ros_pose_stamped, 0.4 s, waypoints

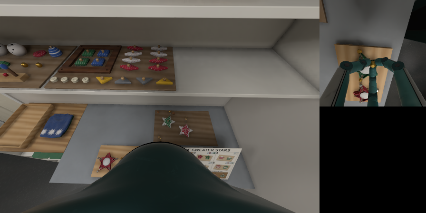R 179 153 102, 2 -1 -100, -89 45 -2, 13, tips 0 -15 152, 13 8 152, -13 7 152. Base. Camera 101 0 922, 57 0 -83, 1 -100 0
pose: {position: {x: 0.1794, y: 0.1532, z: 0.1022}, orientation: {x: -0.524, y: 0.852, z: -0.007, w: 0.005}}
gripper: {position: 0.0131}
thumb: {thumb_x: 0.0000, thumb_y: -0.0148, thumb_z: 0.1519}
index: {index_x: 0.0131, index_y: 0.0076, index_z: 0.1521}
middle: {middle_x: -0.0127, middle_y: 0.0074, middle_z: 0.1524}
base: {forward: 0.0000, left: 0.0000, turn_left: 0.000}

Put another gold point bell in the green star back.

pose: {position: {x: 0.1437, y: 0.1739, z: 0.0576}, orientation: {x: -0.606, y: 0.796, z: 0.000, w: 0.002}}
gripper: {position: 0.0000}
thumb: {thumb_x: 0.0000, thumb_y: -0.0099, thumb_z: 0.1499}
index: {index_x: 0.0071, index_y: 0.0045, index_z: 0.1490}
middle: {middle_x: -0.0067, middle_y: 0.0033, middle_z: 0.1492}
